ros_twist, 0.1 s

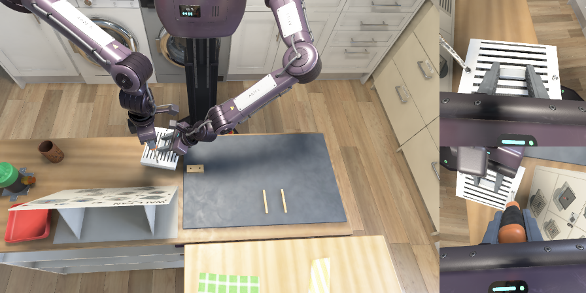R 465 -171 242, 0 0 -100, 98 21 0, 29. L 400 -156 103, -16 -75 -64, -98 21 0, 39. Base. Camera 916 -11 1000, -48 6 -87, 6 100 4

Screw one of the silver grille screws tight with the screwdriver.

right_twist: {linear: {x: 0.004, y: -0.001, z: -0.005}, angular: {x: -0.02, y: -0.02, z: -1.77}}
right_gripper: {position: 0.000}
left_twist: {linear: {x: 0.000, y: 0.000, z: 0.000}, angular: {x: 0.00, y: 0.00, z: 0.00}}
left_gripper: {position: 0.030}
cmd_vel: {linear: {x: 0.000, y: 0.000}, angular: {z: 0.00}}
